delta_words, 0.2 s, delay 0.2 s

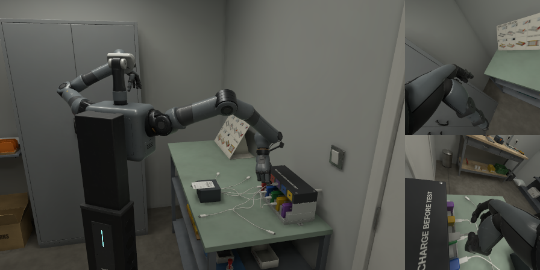R 332 660 1328, 26 96 9, -39 19 -90, 11, tips 17 27 108, 26 66 109, 6 44 75, -13 40 67. L -427 283 1861, 0 100 0, -31 0 -95, 96, tips 17 13 122, 29 -106 123, 6 -107 125, -18 -107 121. Base. Camera 1668, 0 30 95, 100 -1 0

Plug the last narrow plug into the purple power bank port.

R left 26 down 39 near 75 tipnear 2 cw 16 tipright 2t500500500i500500500m500500500r500500500 L right 0 B500500500
